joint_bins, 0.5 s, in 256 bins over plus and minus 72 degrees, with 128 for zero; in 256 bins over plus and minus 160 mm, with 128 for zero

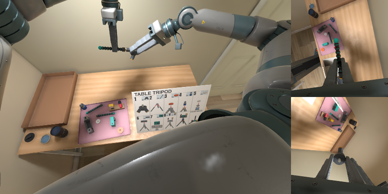R joints 69 66 -72 120 -79 41 -142, 580 -177 1220, 31 76 -57, -25 65 72, 40. L joints 100 -5 -97 61 107 -101 133, 619 -87 1233, -17 17 -97, 90 -37 -22, 13. Torso joints 904. Base. Camera 118 -31 1611, 44 -19 -87, -40 -92 0

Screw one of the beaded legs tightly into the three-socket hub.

128 128 128 128 129 128 127 62 131 137 127 152 116 144 142 15 128 128 128 128
